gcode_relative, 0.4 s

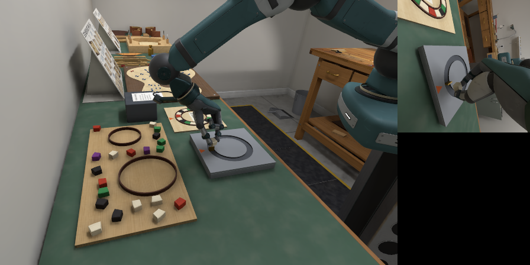R 491 199 69, -38 29 -88, -55 -84 -4, 6, tips 15 33 125, 16 61 125, 6 45 65. Base. Camera 376 766 429, 23 -83 -51, -95 -31 6

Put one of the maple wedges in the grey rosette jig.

G91 G1 X-6.7 Y-0.8 Z-7.3 A-2.6 B0.3 C-1.6 S0.0
